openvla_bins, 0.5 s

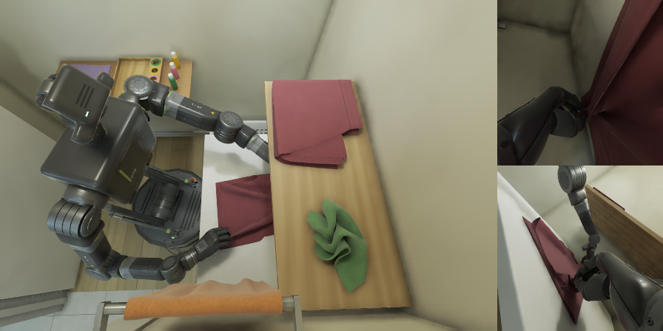R -93 276 913, 62 7 78, 49 -81 -32, 0, tips 19 51 120, 21 61 126, 4 53 124, -13 51 122, -28 52 109. L 313 134 987, 56 4 83, -43 -84 33, 0, tips 17 -47 121, 23 -62 126, 4 -61 125, -12 -55 122, -28 -57 109. Base. Camera 987, 3 -39 -92

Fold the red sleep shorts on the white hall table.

128 128 128 128 128 128 0 128 128 128 128 128 128 128 128 128 128 128 128 128 128 128 127 129 128 128 128 128 0 128 132 131 128 125 130 127 126 128 128 126 128 128 126 128 128 128 128
